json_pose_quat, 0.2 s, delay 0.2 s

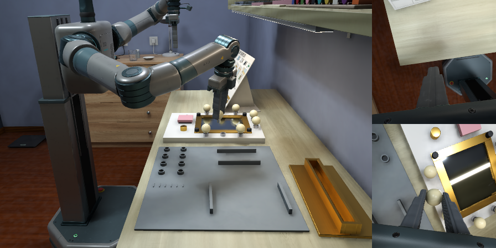R 612 -295 127, -8 25 -97, 52 83 17, 34. L 403 339 301, 0 0 -100, 0 -100 0, 0. Base. Camera 557 -1406 512, -6 93 -36, 100 5 -3
{"right": {"position": [0.612, -0.295, 0.127], "rotation": [0.070, -0.266, -0.955, -0.111], "gripper": 0.034}, "left": {"position": [0.403, 0.339, 0.301], "rotation": [0.001, 1.000, 0.002, 0.002], "gripper": 0.000}, "base": [0.000, 0.000, 0.000]}

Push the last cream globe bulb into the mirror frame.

{"right": {"position": [0.631, -0.271, 0.084], "rotation": [0.070, -0.266, -0.954, -0.123], "gripper": 0.026}}
